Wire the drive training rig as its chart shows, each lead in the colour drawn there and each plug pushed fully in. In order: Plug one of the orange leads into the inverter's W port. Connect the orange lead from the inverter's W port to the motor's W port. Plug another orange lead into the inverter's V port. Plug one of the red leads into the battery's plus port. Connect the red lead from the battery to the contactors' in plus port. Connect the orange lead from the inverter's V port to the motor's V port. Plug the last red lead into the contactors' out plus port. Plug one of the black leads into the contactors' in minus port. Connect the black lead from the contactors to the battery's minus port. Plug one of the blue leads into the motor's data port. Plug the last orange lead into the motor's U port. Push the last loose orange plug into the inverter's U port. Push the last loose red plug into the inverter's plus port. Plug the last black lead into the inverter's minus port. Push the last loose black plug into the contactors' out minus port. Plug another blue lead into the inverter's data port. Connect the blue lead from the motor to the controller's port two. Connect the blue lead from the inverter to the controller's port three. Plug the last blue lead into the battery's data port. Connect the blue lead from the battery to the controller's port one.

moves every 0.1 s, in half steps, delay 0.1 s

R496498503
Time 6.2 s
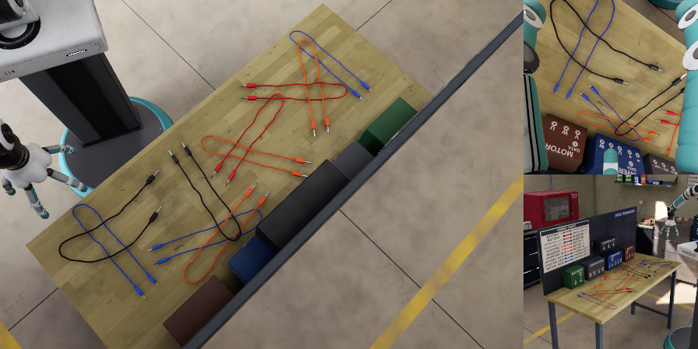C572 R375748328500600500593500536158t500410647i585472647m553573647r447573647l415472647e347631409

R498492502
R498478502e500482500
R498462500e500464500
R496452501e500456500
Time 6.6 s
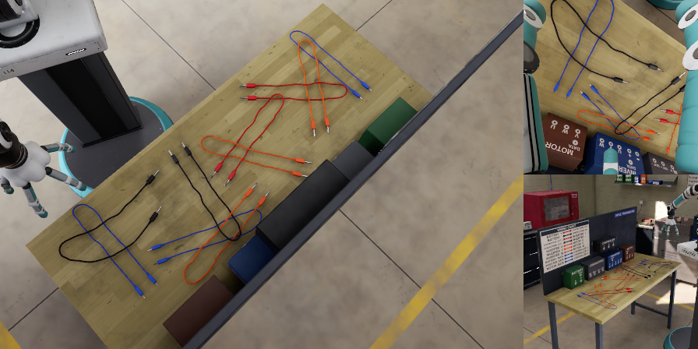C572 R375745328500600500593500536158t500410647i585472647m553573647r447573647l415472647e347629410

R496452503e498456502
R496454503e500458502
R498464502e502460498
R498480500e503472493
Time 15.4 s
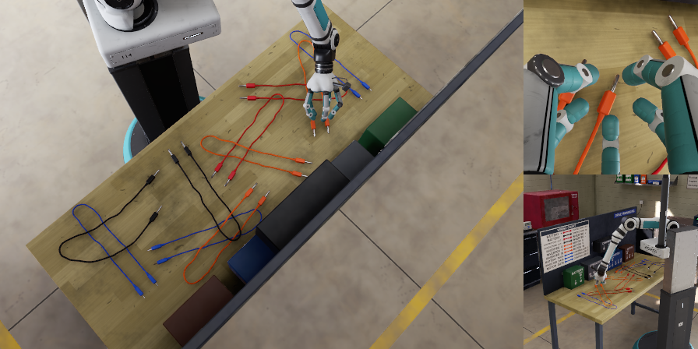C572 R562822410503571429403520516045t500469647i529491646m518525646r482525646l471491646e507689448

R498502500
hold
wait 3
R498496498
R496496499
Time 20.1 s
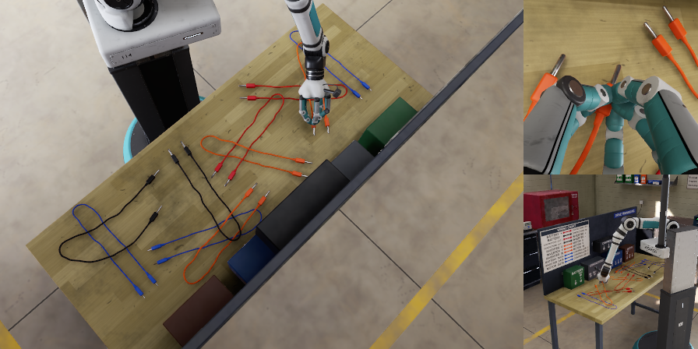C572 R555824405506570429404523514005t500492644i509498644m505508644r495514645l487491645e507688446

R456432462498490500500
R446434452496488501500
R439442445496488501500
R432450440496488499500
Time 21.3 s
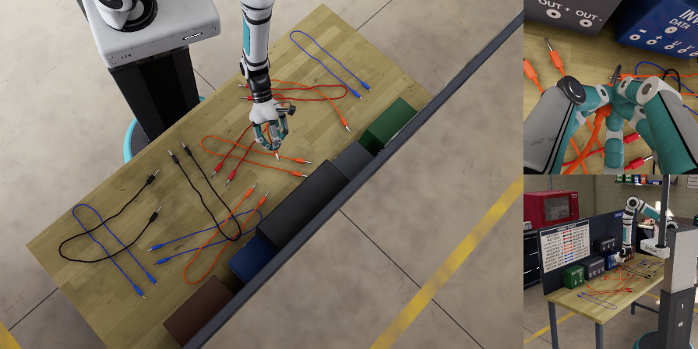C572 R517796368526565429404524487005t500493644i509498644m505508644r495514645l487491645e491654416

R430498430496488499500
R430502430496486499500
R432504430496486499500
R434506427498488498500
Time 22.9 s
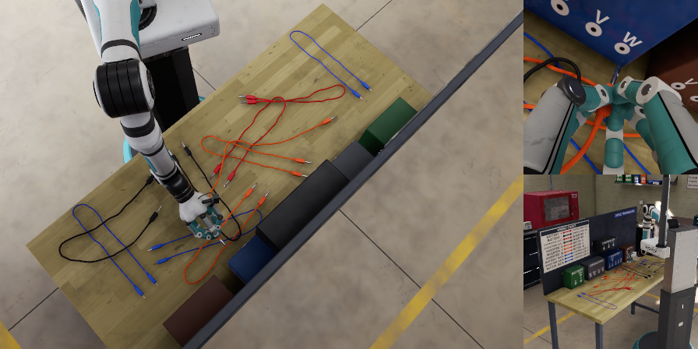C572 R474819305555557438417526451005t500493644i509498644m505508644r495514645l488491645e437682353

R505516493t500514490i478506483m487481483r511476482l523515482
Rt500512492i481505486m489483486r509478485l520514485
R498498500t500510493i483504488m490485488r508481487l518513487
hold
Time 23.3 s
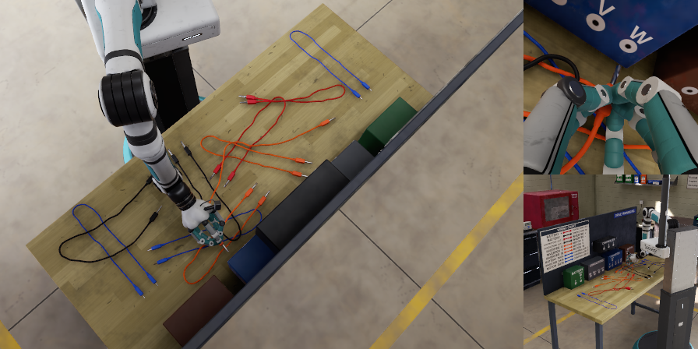C572 R475824302556556439418525449005t500493644i509498644m505508644r495514645l488491645e438688352

R500498500
R507498493500498500500
R512496484i483505488
R513496480502498500500
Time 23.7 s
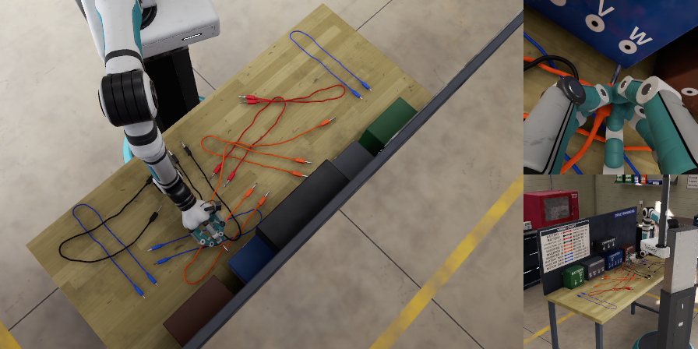C572 R476824301556556439418525448005t500493644i509498644m505508644r495514645l487491645e438688352

R513498482
R512498486r508480487
R509498491
R505496491
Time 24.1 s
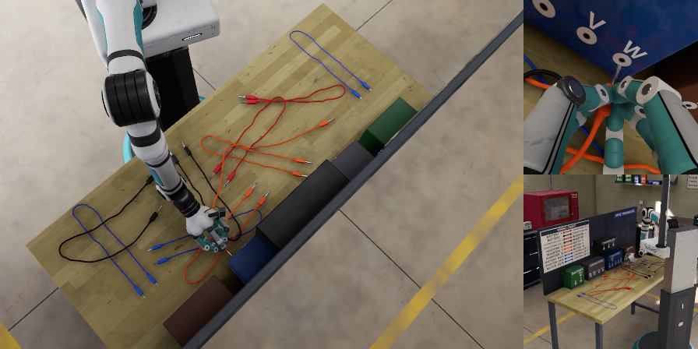C572 R479824297556557440419526448005t500493644i509498644m505508644r495514645l487491645e439688353

R503498495
R503498495
R505498495
hold
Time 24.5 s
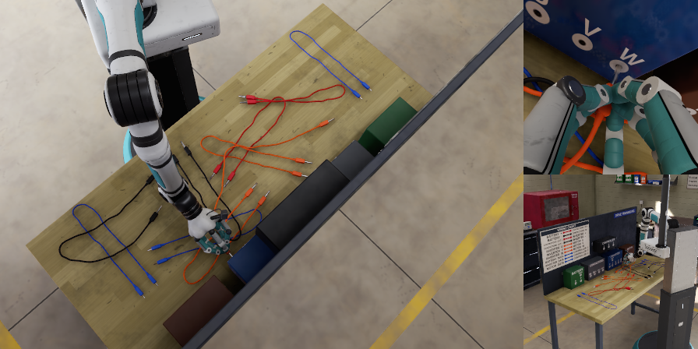C572 R480824296556557440419526448005t500493644i509498644m505508644r495514645l487491645e440689353

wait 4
R498498502
hold
hold
R496498503
R493498507
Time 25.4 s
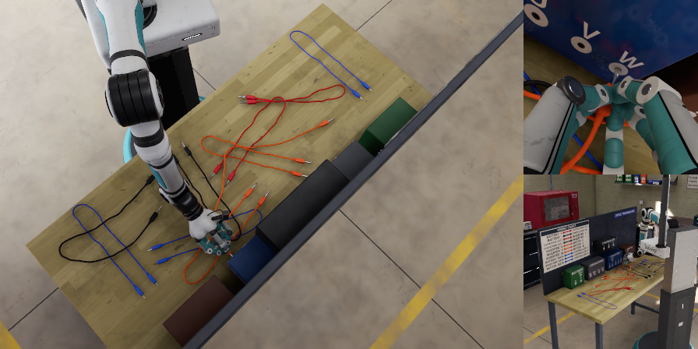C572 R481824295556557440419526448005t500493644i509498644m505508644r495514645l487491645e441689353

R488498512
R482498517
R482498517
R486498512
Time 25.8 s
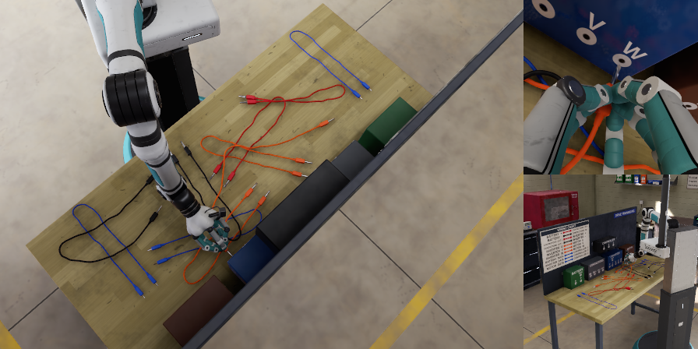C572 R478824298556557440419526448005t500493644i509498644m505508644r495514645l487491645e439688353

R493498507
hold
hold
hold
R501500496
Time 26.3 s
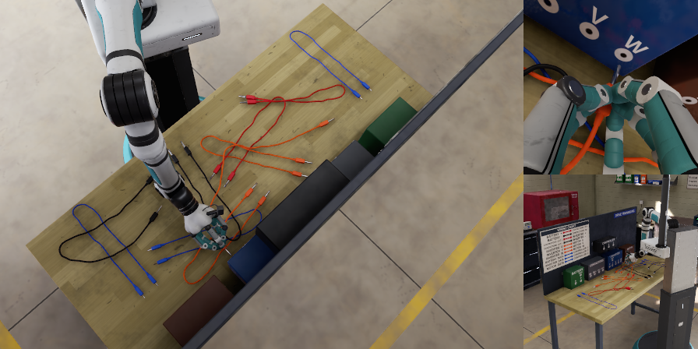C572 R477824299556557440419526448005t500493644i509498644m505508644r495514645l487491645e438688352

R507502491l518514486
R509502491
R507498491
R505496493
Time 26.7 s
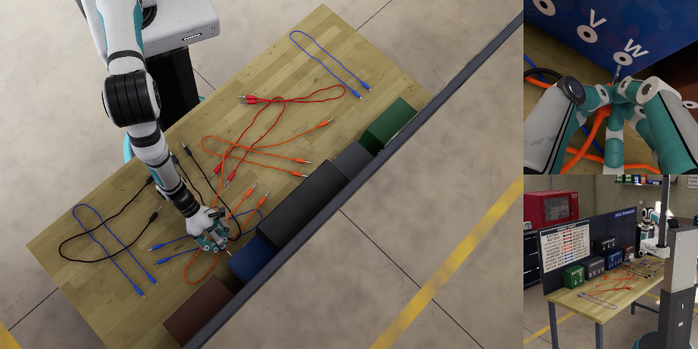C572 R479825297556557440419526448005t500493644i509498644m505508644r495514645l487491645e439689352

R505498495
R505498495
R503498495
R501498496
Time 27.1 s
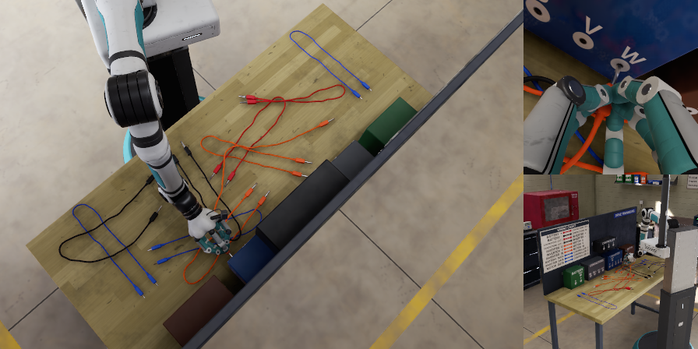C572 R480825296556557440419526448005t500493644i509498644m505508644r495514645l487491645e440689353

hold
hold
hold
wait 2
R497498505
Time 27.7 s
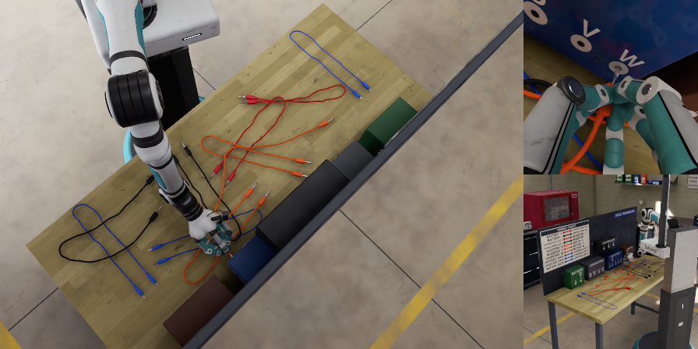C572 R481825295557557440419526448005t500493644i509498644m505508644r495514645l487491645e440689353

R493498507
R488498512
R482498517
R484498517
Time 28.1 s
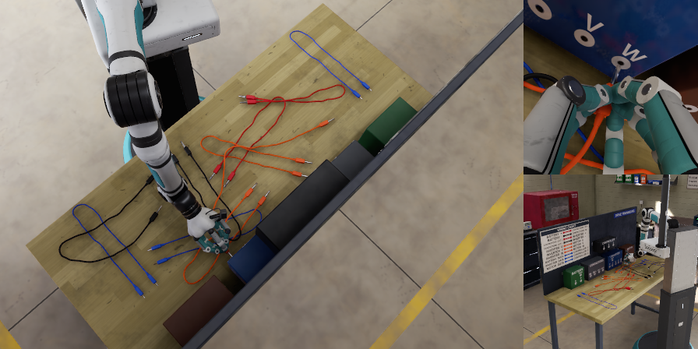C572 R479825297556557440419526448005t500493644i509498644m505508644r495514645l487491645e440689353

R488498512
hold
R496498503
hold
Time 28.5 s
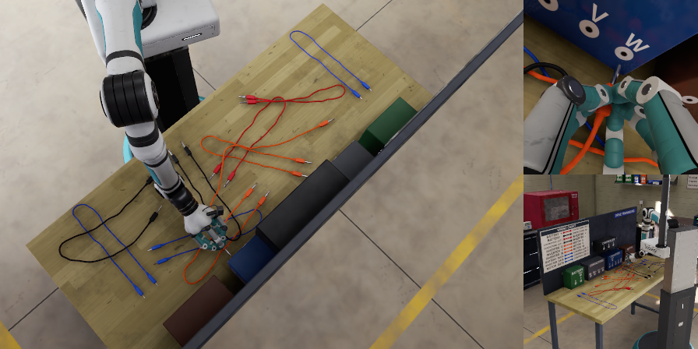C572 R477825299556557440419526448005t500493644i509498644m505508644r495514645l487491645e438689352

Rr507480487
R498496502
R501488506500502502500
R506480511500504502500
R514478524502508502500
R522478537502510502500
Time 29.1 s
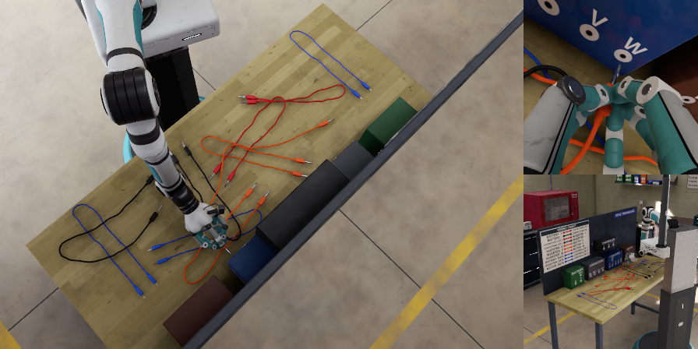C572 R478823300555557439418525449005t500493644i509498644m505508644r495514645l487491645e440686353

R534478551502512502500
R541482564502512502500
R548486575502514502500
R552488583502514502500
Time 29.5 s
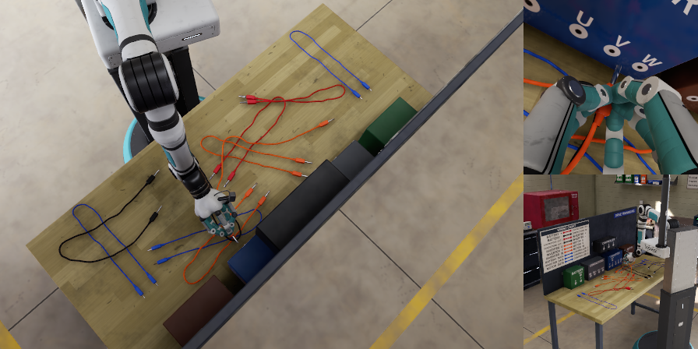C572 R485819311549559436413525457005t500493644i509498644m505508644r495514645l487491645e451680358

R555490589502514502500
R554492587502514502500
R554496587505514503500
R554498587504514501500
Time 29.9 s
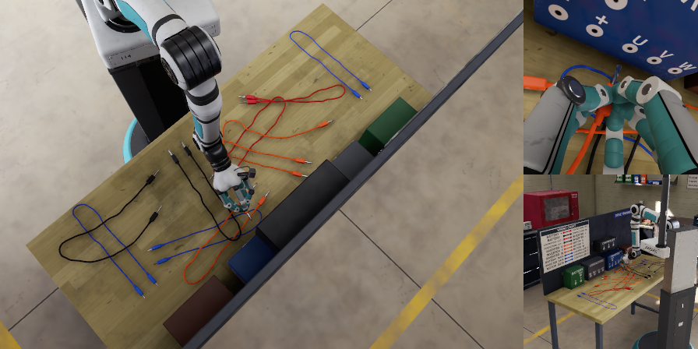C572 R497817329541561432409524467005t500493644i509498644m505508644r495514645l487491645e472677371

R554500587502514502500
R554502585502514502500
R554504585504514501500
R554504585504514501500
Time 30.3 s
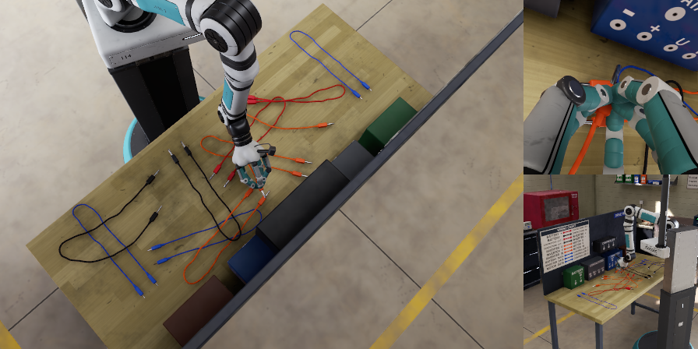C572 R509817348532564430405524478005t500493644i509498644m505508644r495514645l487491645e490676391

R552506585504514501500
R552508585504514501500
R552510585504514501500
R554512583504514501500
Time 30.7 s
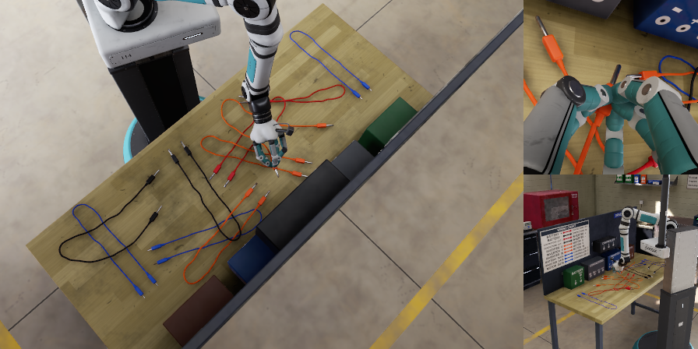C572 R521819367524566429403523489005t500493644i509498644m505508644r495514645l487491645e501676413

R551516581504514501500
R549518579504514501500
R543520570504514501500
R536520559504512499500
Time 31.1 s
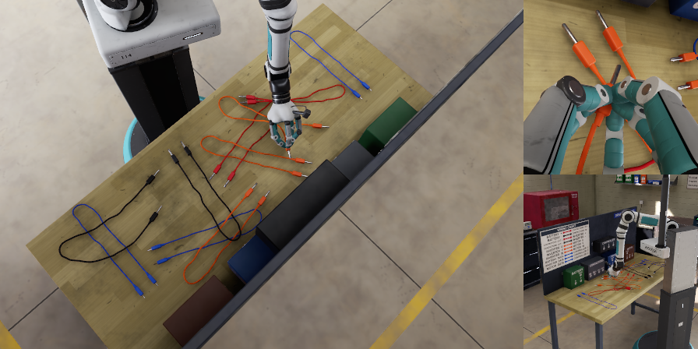C572 R533823385516568429403522500005t500493644i509498644m505508644r495514645l487491645e505680431

R527520542504510499500
R517520530502508500500
R509518517502506500500
R503516508502504500500
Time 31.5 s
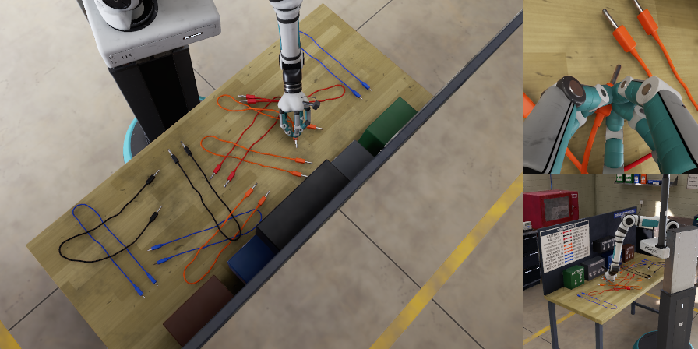C572 R540828395510570429403522508005t500493644i509498644m505508644r495514645l487491645e507686439

R503508504502502500500
hold
hold
hold
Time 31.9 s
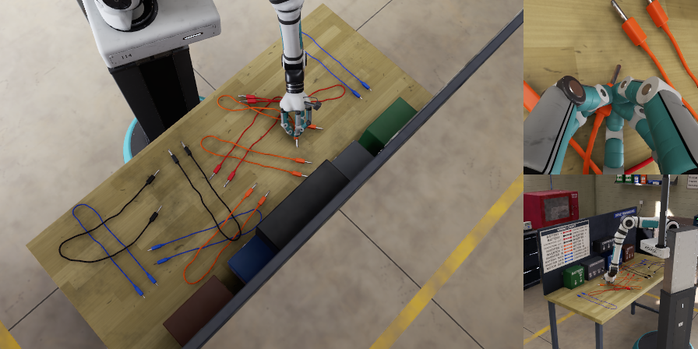C572 R540831397508571430403522510005t500493644i509498644m505508644r495514645l487491645e507688440

hold
hold
R498498498
hold
R498498498
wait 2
Rt500508495i487504491m493489491r507485490l515509490
Rt500503498i495501497m497496497r502494497l505504497
Rt500499500i501500500m500501500r499500500l499500500
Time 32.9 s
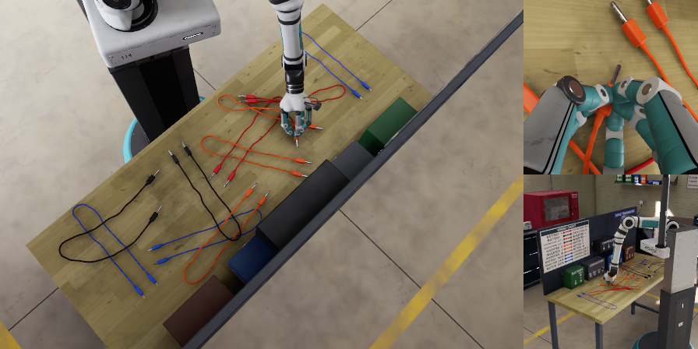C572 R541831396508571430403522510005t500493644i509498644m505508644r495515645l487491645e507688440

hold
Rt500499500m501500500r500500499
Ri500500499m501500499r500500499l500500499
Rt500498499i501499499m502502499r499501499l498500499
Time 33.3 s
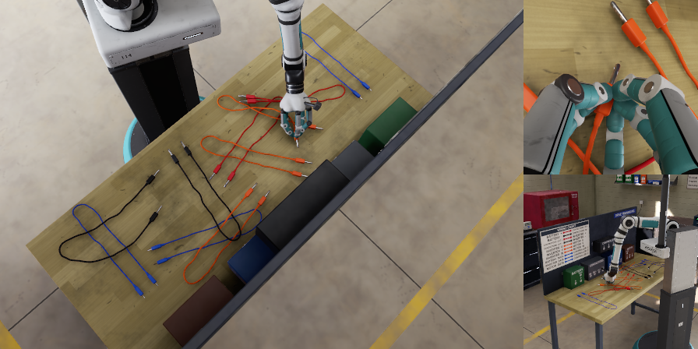C572 R541831396508571430403522510010t500490644i512497645m506510644r493517646l485490646e507688440

Rt500491501i506497501m505506501r495504500l493500500
Rt500486502i511496501m508509502r490507500l487500500
Rt500484503i513495502m509511503r488509501l487500501
Rt500488501i512496501m508510502l490499501
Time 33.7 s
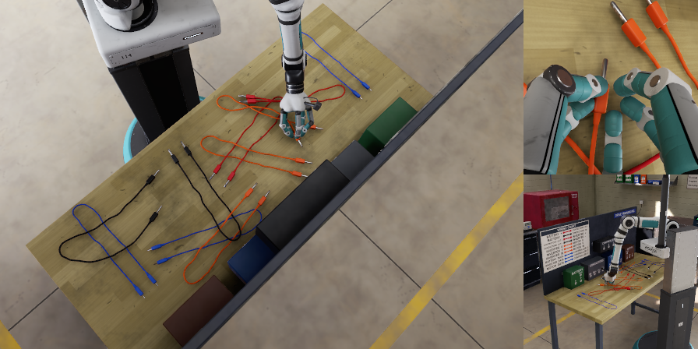C572 R541831396508571430403522510028t500479646i519494645m511516645r487522646l476490646e507688440

Ri508497501r496503501l493500501
Rt500497500m503504500
Rt500498500l498501500
Rr500499500
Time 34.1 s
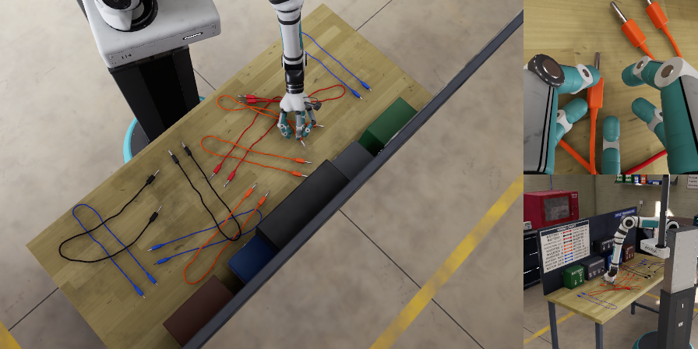C572 R541830396509571430403522510045t500470646i529491646m518524646r482526646l470490646e507688440

hold
hold
Rl499501501
R498496498498498500500
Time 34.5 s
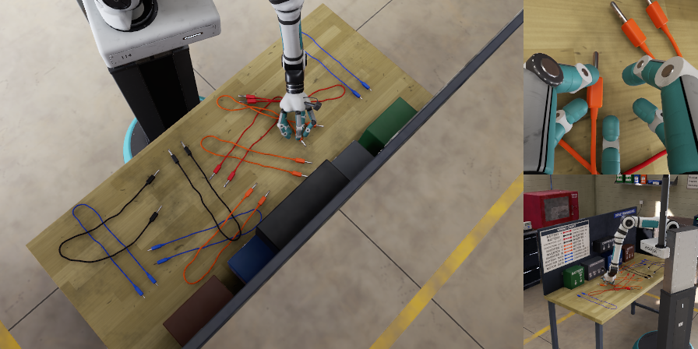C572 R541831396509571430403522510046t500469646i529491646m518525646r482525646l470490646e507688440

R499486496498488500500
R503478495500474500500
R505482493500468500500l501500500
R505492493500468500500
